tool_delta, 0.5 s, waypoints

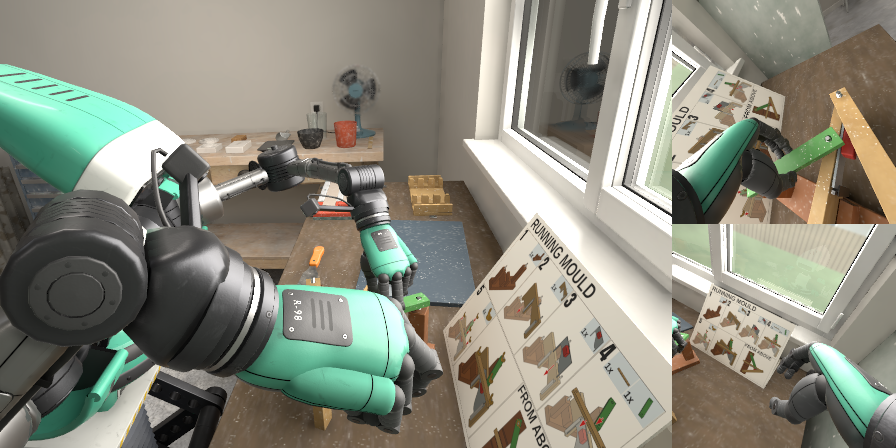R 7 246 250, 11 93 35, 99 -13 3, 36, tips 15 21 124, 24 72 125, 6 72 126, -10 41 66, -22 39 60. L 52 419 594, -1 100 -1, -37 0 93, 23, tips 14 -25 124, 24 -62 126, 6 -63 125, -10 -43 56, -22 -42 51. Base. Camera 1413, -2 40 92, 100 6 0

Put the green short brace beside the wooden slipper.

R500500500t500500500i500500500m501500500r500500501l500500500 L499500511500500500498t500501500i500499501m500500500r500501500l500500500 B500500500
